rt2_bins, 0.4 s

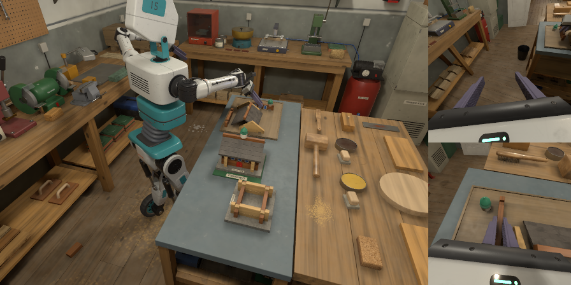R 665 -236 37, 33 -58 -74, -87 -50 0, 15. L 594 470 206, 64 -44 -62, -57 -82 0, 89. Base. Camera -677 -1167 881, 56 58 -59, 72 -69 1

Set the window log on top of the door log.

0 129 127 137 128 128 128 255 128 128 128 128 128 128 78 128 128 128
